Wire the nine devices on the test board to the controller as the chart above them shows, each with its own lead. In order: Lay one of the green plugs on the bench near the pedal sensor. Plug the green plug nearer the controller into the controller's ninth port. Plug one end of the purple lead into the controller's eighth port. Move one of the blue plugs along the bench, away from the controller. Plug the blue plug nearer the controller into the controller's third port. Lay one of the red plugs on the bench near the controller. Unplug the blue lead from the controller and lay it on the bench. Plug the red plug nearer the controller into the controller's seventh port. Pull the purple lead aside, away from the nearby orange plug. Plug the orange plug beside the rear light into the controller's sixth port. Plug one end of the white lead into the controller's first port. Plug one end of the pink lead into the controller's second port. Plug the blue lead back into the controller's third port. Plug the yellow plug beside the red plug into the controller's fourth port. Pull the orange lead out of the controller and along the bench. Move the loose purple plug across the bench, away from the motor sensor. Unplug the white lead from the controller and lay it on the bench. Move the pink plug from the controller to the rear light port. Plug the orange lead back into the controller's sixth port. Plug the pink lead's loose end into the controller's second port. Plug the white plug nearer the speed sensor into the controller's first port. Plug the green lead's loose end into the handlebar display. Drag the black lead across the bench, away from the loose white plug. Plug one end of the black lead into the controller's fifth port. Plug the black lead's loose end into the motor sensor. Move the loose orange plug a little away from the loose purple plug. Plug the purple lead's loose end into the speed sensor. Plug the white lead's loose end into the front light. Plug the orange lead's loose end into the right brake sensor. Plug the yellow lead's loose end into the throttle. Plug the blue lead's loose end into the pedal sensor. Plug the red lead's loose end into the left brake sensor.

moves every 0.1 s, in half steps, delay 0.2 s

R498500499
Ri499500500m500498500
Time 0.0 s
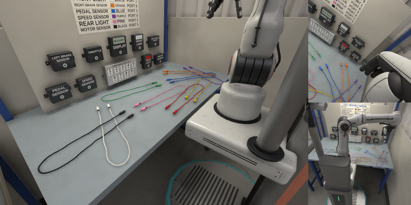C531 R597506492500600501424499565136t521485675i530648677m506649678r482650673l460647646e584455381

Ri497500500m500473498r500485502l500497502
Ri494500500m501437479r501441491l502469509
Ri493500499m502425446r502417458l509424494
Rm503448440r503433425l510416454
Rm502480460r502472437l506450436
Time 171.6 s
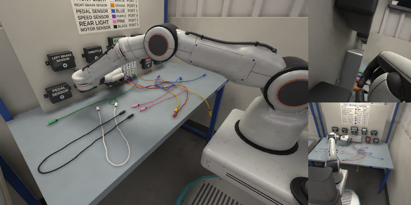C531 R440594473504577564561448559000t522553655i526578658m509564589r486562579l469560572e509523374

R496496505500498500500
R500496503
hold
hold
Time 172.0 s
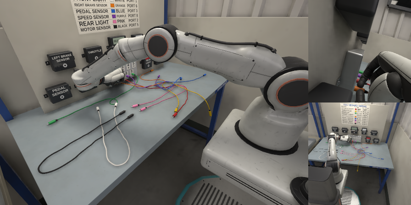C531 R440594473503576565562448559000t521553655i526578658m509564589r486562579l469560572e509522374

R500498500500498497500t505518491i503481488
R503498500t505515492i503484490
R503496500t504513494i502486492
R501496498500498500500t502511494i499487492
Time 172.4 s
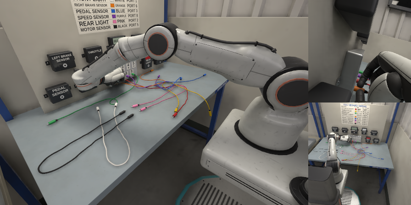C531 R440594473503576564561447559000t522553655i527578658m509564589r486562579l469560572e509521374

Rt502510495i498488493
Ri501489494
Rt503510495i502490494
Rt503508496i502491495
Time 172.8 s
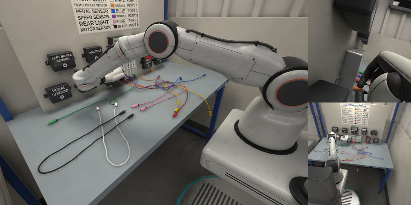C531 R440594472503576564560447560000t523552655i526578658m510564589r486562579l469560572e510520374

Rt501506497i501493496
Rt500502499i500498499
Rt500499500i500501500l500500501
R504498498t500499500l500500501
Rt500498500i500502500l501500500
Rt500497500i500502500l501500500
Rt500494500i499507499m500499503r500499502l501499501
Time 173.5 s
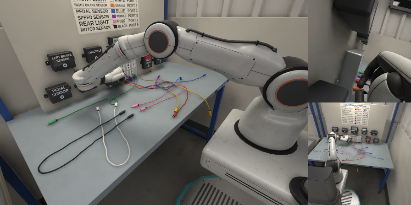C531 R441594472503576564560447560000t523551655i526579658m510564589r486562579l468560572e510520374

Rt501494500i499508499m500499508l500500504
Rt501497500m500499508r500497508l501498505
Ri500502500m499500509r500498505l501497508
R503496500t501501500m499499508r500498509l501498505
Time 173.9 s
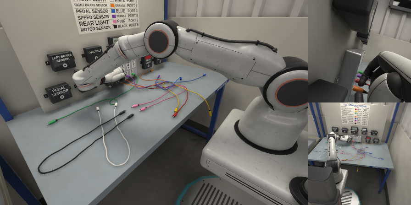C531 R441594472503576564560447560007t523546655i525586657m510563593r486561581l468559574e510520374

R504488491m500500503r500499507
R505476479t501499500i500501500m500500503r500499506l501500502
R505466469m500500503l501500502
R505464469l500500502
